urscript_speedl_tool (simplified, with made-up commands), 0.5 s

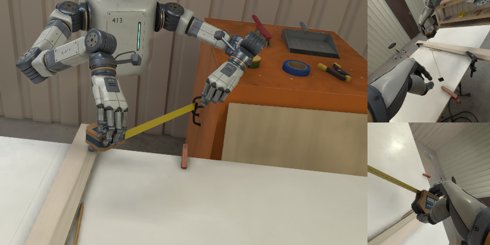R -123 542 778, -18 96 -19, 59 -5 -80, 62, tips 22 8 125, 21 83 125, 4 88 125, -13 90 122, -28 81 109. L 135 549 1003, -26 96 3, 53 12 84, 0, tips 14 -39 123, 17 -57 125, 7 -44 72, -10 -40 64, -22 -39 58. Camera 797, 7 53 84, 99 -12 0

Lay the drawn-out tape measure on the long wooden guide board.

right: speedl(in_tool([-0.003, -0.003, 0.006, -0.01, 0.00, -0.03]), a=5)
right: rq_move(133)
right: set_thumb([0.011, 0.007, -0.003])
right: set_index([-0.001, -0.005, -0.002])
right: set_middle([0.001, -0.002, -0.002])
right: set_ring([0.001, -0.002, 0.000])
right: set_little([0.000, 0.000, 0.000])
left: speedl(in_tool([-0.042, -0.020, -0.066, 0.00, 0.00, 0.00]), a=5)
left: rq_move(175)
left: set_thumb([0.000, 0.022, -0.001])
left: set_index([-0.001, -0.020, 0.000])
left: set_middle([0.000, 0.000, 0.000])
left: set_ring([0.000, 0.000, 0.003])
left: set_little([-0.001, 0.000, 0.003])
